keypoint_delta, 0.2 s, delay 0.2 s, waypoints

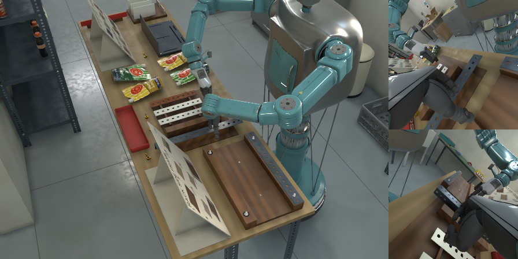R 10 1231 1459, 1 100 -2, 37 -3 -93, 5, tips 18 33 107, 18 62 108, 6 44 74. L 40 1230 1255, 1 100 -9, 7 -9 -99, 49, tips 23 3 125, 21 -61 125, 4 -61 126. Base. Camera 2178, -2 70 71, 100 3 0

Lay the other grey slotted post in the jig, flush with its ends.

R500500500499500504501499496t500499499i500500500m500500499 L437512539524499507487499490t499500499i500500500m499501499 B500500500
